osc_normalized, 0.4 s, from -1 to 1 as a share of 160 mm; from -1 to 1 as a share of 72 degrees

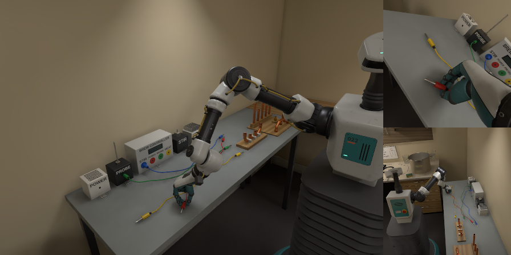R 490 -465 16, 6 1 -100, 47 -88 2, 10, tips 15 30 125, 24 56 126, 6 55 126, -10 40 66, -21 39 59. Base. Camera 976 94 661, -64 -65 -40, -70 71 -4

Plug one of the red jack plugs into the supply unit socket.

[0.000, 0.000, 0.000, 0.000, 0.000, 0.000, 1.00, 0.011, 0.098, -0.032, -0.010, -0.044, -0.017, -0.005, -0.019, -0.020, 0.000, 0.000, -0.016, 0.002, 0.000, -0.017, 0.000, 0.000, 0.000]
